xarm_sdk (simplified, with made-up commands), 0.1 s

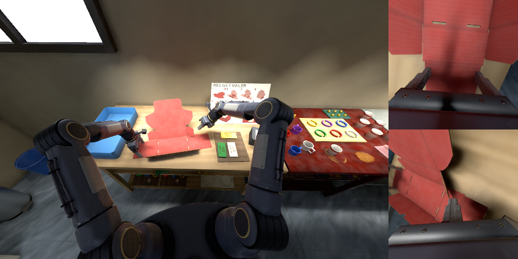R 622 -136 93, 18 52 -83, 45 -80 -40, 0. L 564 260 16, 0 -17 -99, -100 -2 0, 100. Base. Head -9 49. Camera 48 -13 742, 65 -10 -75, -15 -99 0
right.set_servo_cartesian([622.2, -136.4, 92.5, -154.1, -22.2, 19.0])
right.set_gripper_position(0)
left.set_servo_cartesian([564.4, 260.4, 16.0, -179.9, -9.8, -89.1])
left.set_gripper_position(772)
base.move(0.0, 0.0, 0.0)
head.move(-8.6, 48.7)

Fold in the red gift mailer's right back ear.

right.set_servo_cartesian([640.8, -133.3, 56.1, -149.0, -21.5, 12.1])
right.set_gripper_position(3)
left.set_servo_cartesian([560.8, 258.7, 2.6, -180.0, -10.1, -90.2])
left.set_gripper_position(773)
base.move(0.0, 0.1, 0.0)
